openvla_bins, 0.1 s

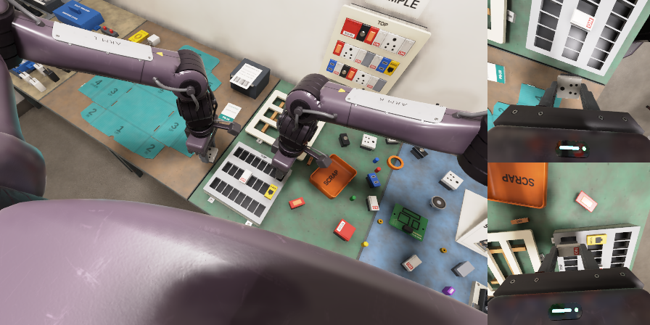R 118 17 689, 0 46 89, -54 75 -38, 44. L -106 -32 697, 0 46 89, -30 85 -44, 44. Base. Camera 715, 0 -46 -89

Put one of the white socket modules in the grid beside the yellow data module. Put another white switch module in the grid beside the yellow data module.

129 131 133 128 128 128 78 128 128 128 128 128 128 78 128 128 128
